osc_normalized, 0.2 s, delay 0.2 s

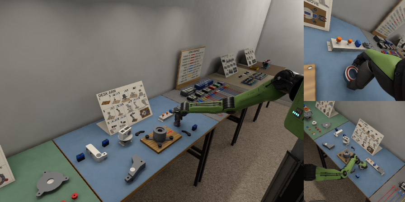R 421 -620 18, 0 0 -100, -11 -99 0, 49, tips 15 12 124, 24 76 126, 6 75 125, -10 40 62. Base. Camera 820 539 826, -14 -88 -46, -99 13 6

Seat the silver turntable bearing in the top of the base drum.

[0.003, 0.002, 0.014, -0.002, 0.001, -0.014, 0.29, 0.000, 0.000, 0.000, 0.000, 0.000, 0.000, 0.000, 0.000, 0.000, 0.000, 0.000, 0.000, 0.000, 0.000, 0.000]
